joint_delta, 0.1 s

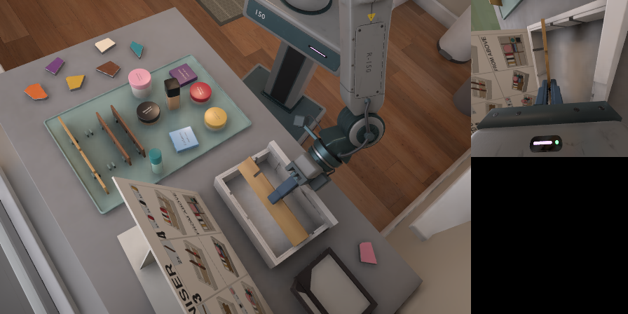R joints -21 50 25 104 -98 51 45, 600 282 73, 67 -20 -71, -68 22 -70, 5. Torso joints 530. Camera 904 291 721, -44 -18 -88, -60 78 14

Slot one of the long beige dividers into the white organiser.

R504493502497510496486502
